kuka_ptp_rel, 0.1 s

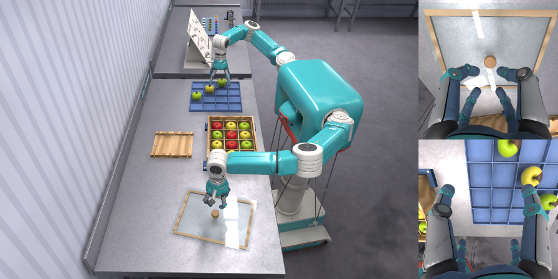R joints 74 91 -54 118 -74 95 14, 382 -369 176, 1 1 -100, -84 -55 -1, 126, tips 0 -73 123, 73 0 123, 0 73 123, -73 0 123. L joints 95 64 -95 69 -71 81 42, 564 386 110, -1 -1 -100, 94 34 -1, 42, tips 0 28 123, 28 0 123, 0 -28 123, -28 0 123. Torso joints 393. Base. Camera 730 1081 1067, -14 -73 -67, -98 20 0

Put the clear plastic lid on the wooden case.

R: PTP_REL {A1 -0.06, A2 -0.13, A3 -0.08, A4 -0.04, A5 -0.12, A6 -0.05, A7 0.03}
L: PTP_REL {A1 -1.21, A2 -0.29, A3 0.43, A4 -0.03, A5 -0.58, A6 -0.85, A7 0.19}
L: GRIP(42.0)
